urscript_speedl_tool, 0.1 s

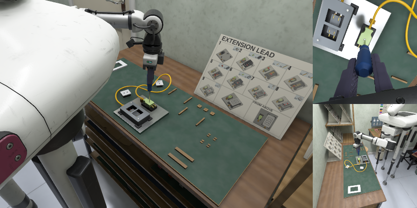R -11 465 695, -3 100 0, 13 0 99, 22. Base. Camera 636, 2 65 76, 100 -2 0

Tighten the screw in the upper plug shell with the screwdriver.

speedl(in_tool([0.003, -0.004, -0.002, 0.04, 0.03, -2.16]), a=5)
rq_move(226)
set_base([0.000, 0.000, 0.00])
